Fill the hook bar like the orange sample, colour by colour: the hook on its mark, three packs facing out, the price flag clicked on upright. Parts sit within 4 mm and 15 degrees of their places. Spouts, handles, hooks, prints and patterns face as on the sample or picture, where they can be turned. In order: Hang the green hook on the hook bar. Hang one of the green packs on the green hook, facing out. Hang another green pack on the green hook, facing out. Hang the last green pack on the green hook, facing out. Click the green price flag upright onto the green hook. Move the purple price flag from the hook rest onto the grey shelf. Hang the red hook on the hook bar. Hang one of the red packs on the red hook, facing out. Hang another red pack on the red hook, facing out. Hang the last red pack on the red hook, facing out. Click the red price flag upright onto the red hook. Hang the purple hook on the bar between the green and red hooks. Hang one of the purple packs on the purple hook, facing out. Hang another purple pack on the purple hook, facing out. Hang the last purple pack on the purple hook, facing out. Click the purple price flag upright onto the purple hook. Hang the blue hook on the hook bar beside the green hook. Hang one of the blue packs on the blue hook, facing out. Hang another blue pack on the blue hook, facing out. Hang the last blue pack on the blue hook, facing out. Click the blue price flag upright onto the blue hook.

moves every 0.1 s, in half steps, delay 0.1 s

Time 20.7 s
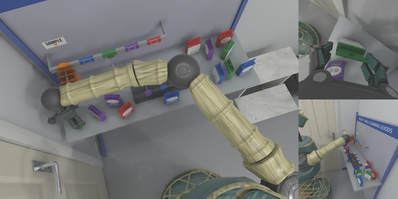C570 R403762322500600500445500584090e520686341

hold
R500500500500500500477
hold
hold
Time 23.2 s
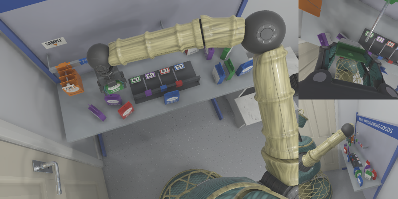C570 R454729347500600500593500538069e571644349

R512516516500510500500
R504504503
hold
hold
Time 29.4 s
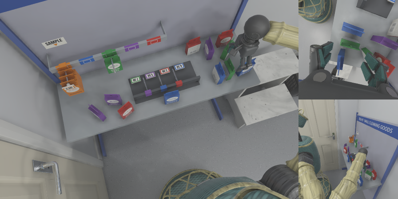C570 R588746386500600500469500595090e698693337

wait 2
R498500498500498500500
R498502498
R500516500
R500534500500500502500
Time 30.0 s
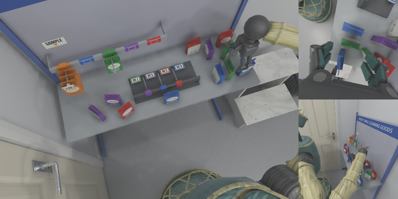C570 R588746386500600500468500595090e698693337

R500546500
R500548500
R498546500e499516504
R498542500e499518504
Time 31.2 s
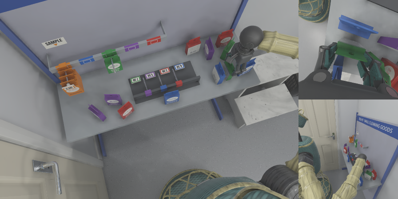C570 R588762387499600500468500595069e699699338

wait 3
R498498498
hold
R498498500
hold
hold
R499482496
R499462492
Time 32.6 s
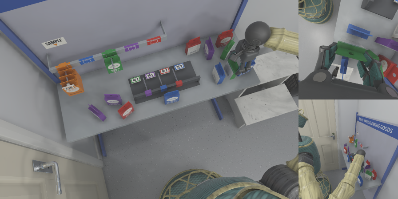C570 R589747381499600500469500595069e701697335

R471390453498530500500
R446400458498544498500
R418424464498556498500e438424535
R398448469498562500500e423424543
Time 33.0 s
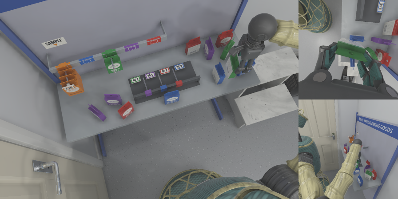C570 R581725371499600501495499600069e697686336

R386474475498562500500
R382492478500560500500
R378504478500558502500
R376510477500554502500
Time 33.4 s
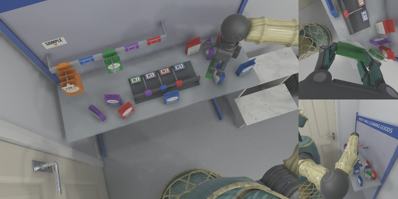C570 R556720366500600500541500591069e678669345

R376516477500550502500
R376520477500548502500e380450531
R376522477500544502500e377458526
R374522479500540502500e374462520
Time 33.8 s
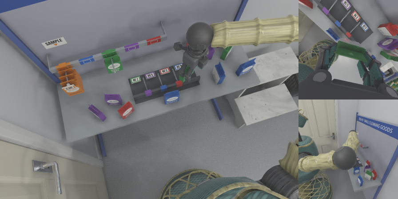C570 R529723361501600500572500570069e652655352

R374524477502536502500e370468515
R374522477502532502500
R374520479500528502500
R373518481500524502500
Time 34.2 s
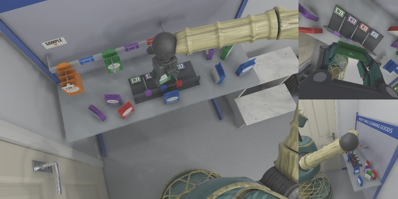C570 R502728356501600500588499548069e623647356

R373516483502520502500
R373512483502518502500
R377508486500514502500
R385504487500508502500
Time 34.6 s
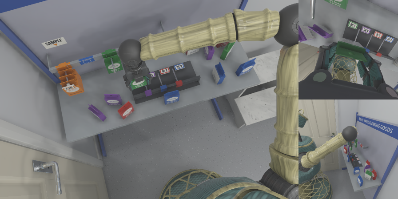C570 R474731352501600500594499534069e594644355

R408502490502504502500
R438498495
R470498498
R490500500
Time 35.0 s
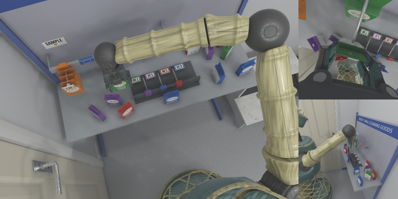C570 R457731350501600500595499531069e575646352

hold
hold
hold
R496500512
R495502521
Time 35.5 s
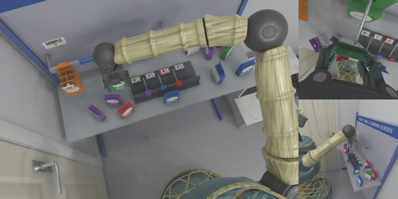C570 R456732350500600500595500532069e574646352

R492504523
R492500523
R492498523
R492498525
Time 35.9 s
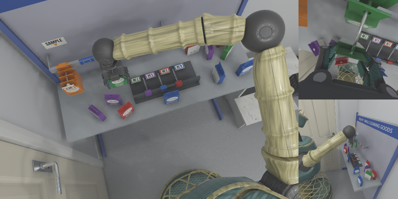C570 R455732355500600500595500532069e573648353

R489498535
R486498540
R487502534
R491504523
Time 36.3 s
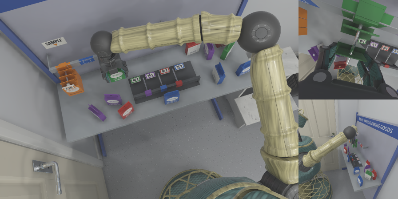C570 R452732362500600500595500532069e571651354

R496502512
hold
hold
hold
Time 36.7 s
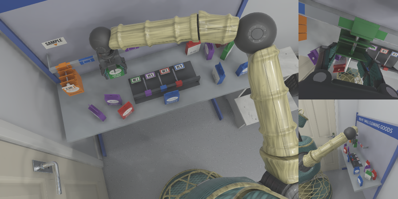C570 R451732366500600500595500532069e569652354

hold
R500498500500500498513
hold
R498500500500500500500
hold
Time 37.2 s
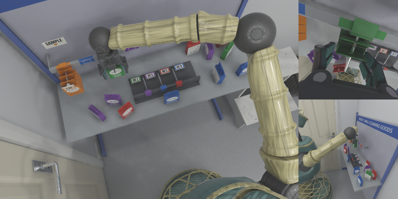C570 R451732366501600500595499532082e569652354

hold
hold
R500500498
R500488498
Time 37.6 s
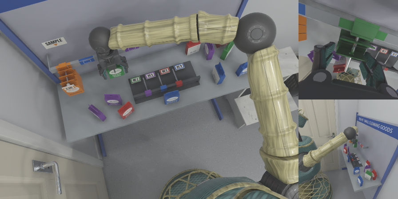C570 R451732366501600500595499532082e569652354

R500468500
R502448500
R506436499
R525430506
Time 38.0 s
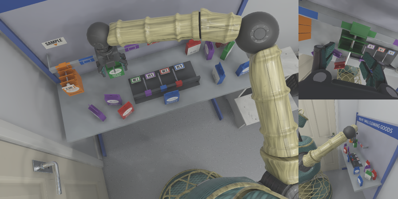C570 R451724366500600500595499532082e570650353

R552432516500502500500
R582444522500506500500
R603468528500510500500
R612490533500512500500
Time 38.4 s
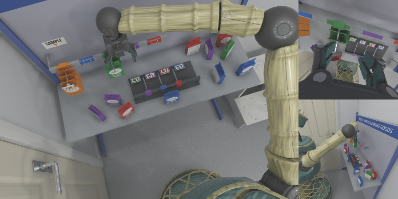C570 R465711369500600501596500529082e581643352

R614506535498516500500e609502514
R614516535498520498460e605508514
R612522537500522498460
R610526537500522500462
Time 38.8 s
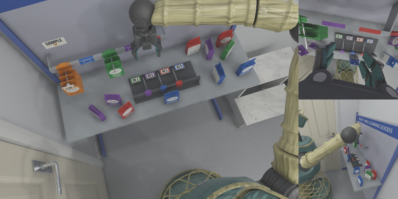C570 R490713377500600500599500516068e605643354

R610530537498524500500
R609534539498526498500
R608536538500526498500
R606536536500526498500
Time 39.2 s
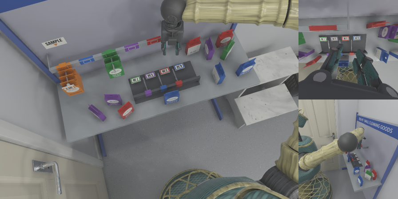C570 R514720385500600500600500497040e628646354

R606536538500526498500
R605536540500526500500e586532491
R605538540500526500500e586538491
R605538540500526498500
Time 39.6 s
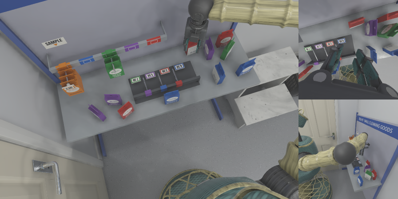C570 R538728394499600500597501477040e648651352

R605536542500526498500
R603536542500526498500
R605538542500526498500
R603536542500524500500
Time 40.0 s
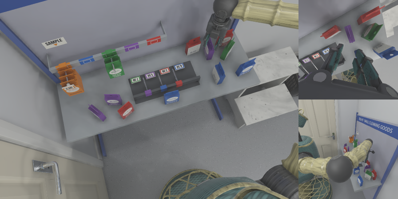C570 R562736403500600500591500458040e665659348

R599534541500524500500e563546481
R583530537500520498500
R561524527500514498500
R536514516500510498500
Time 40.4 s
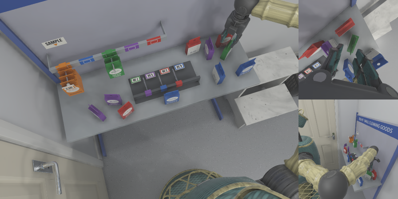C570 R582744412499600500583500444040e679669344

R515504506
hold
R500498500
hold
hold
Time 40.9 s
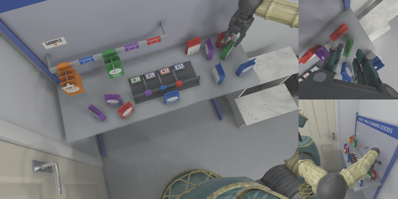C570 R585745413500600500581500441040e682671343

hold
hold
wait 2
R498512498500498498476
R496526497498496498500
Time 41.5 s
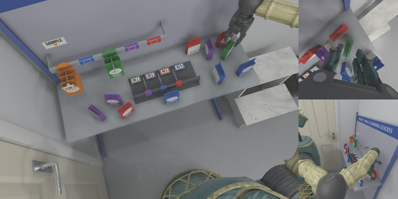C570 R586745413500600500581500441040e682670343

R496534497498496498500
R498534500
R500522498
R498508498
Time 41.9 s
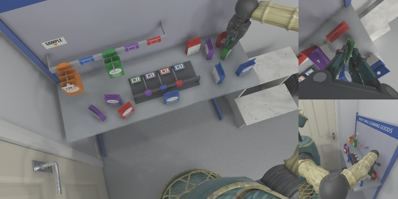C570 R585753413502600499582498443016e680672345

R498500498
hold
R500498500500500500484
hold
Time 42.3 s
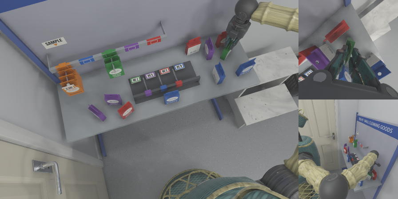C570 R585753413502600499582498443015e681672345

hold
hold
R498498498
hold
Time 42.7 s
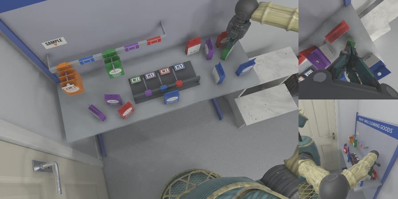C570 R585753413502600499582498443002e681672345

hold
R498476500
R496450497500498500500
R488420488500486500500
R475402478500470500500
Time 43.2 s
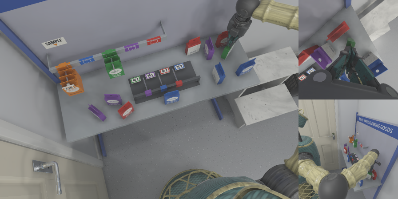C570 R585748413501600499583498444002e681670344

R456396467500456500500
R441404459500446500500e476468500
R430418451500440500500
R423432448498438500500
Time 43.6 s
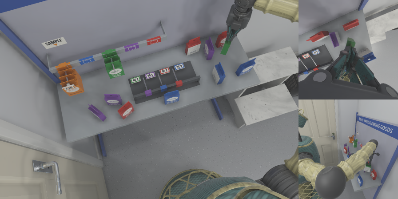C570 R576726406501600500596499472002e678663342

R413442445498438502500
R408452442498438502500
R404462441500438502500
R400472441500440502500
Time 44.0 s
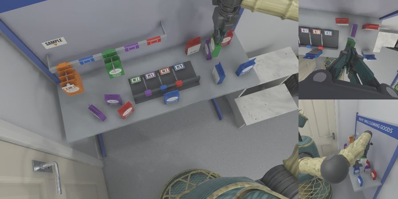C570 R558713394501600499598499519002e667655344

R395480442500444502500e428478524
R393486444500446502500e421482527
R391494443500446502500e416482524
R391498443500446502500e412486523
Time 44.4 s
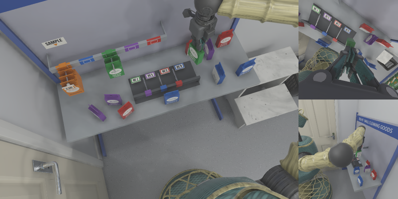C570 R535708382501600500580499559002e651649349

R389502445500448502500e408490523
R389504447500450502500e404492522
R388510449500450502500e400498519
R388512449500450502500e396502517
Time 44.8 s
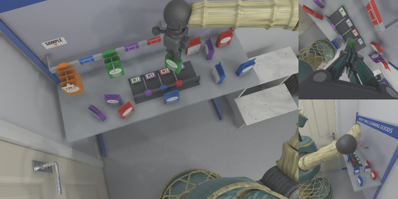C570 R511708370501600500551500586002e631646354

R386512451500450502500e392506516
R385514455500450502500
R385516459500450502500
R384518462500450502500
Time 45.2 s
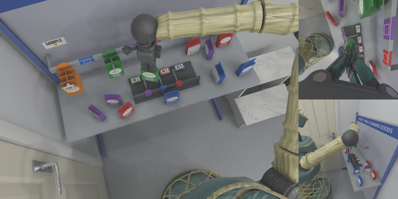C570 R487711359501600500514500599002e607647357

R389518471502452500500
R396518480502456502500
R422518494500468502500
R450520507500482502500
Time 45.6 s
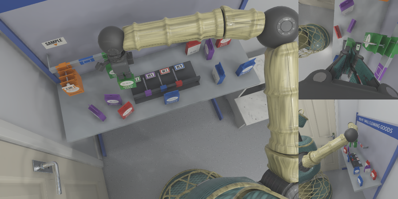C570 R462715352501600500477500597002e583651358

R475528517502492502500
R489534519
R496524512
hold
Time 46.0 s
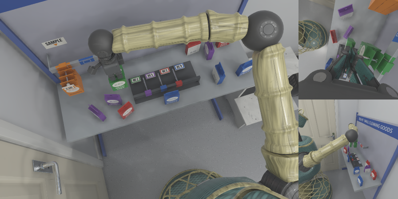C570 R455721354500600500469500595002e576656359

hold
R500498500
hold
hold
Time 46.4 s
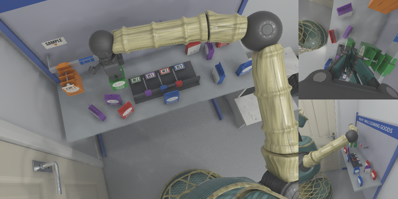C570 R455722355500600500469500595002e576656359

hold
R497502508
R491504517500500498500
R491502523
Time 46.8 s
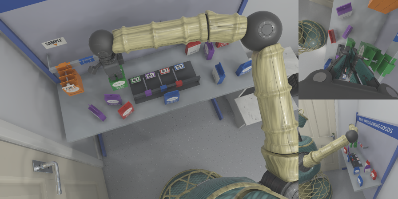C570 R455722356500600500469500595002e575656359

R491500521
R493498519
R493498521
R493502519
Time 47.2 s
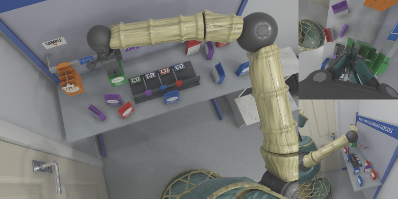C570 R453722360501600500469500595002e573658359

R493504517
hold
R498502502
R500500500
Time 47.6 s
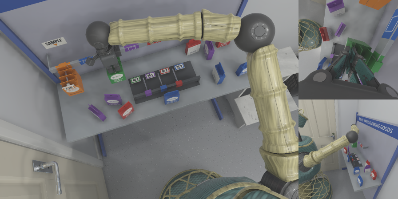C570 R452723364501600500469500595002e572659359

hold
hold
hold
R500500498
R501500496
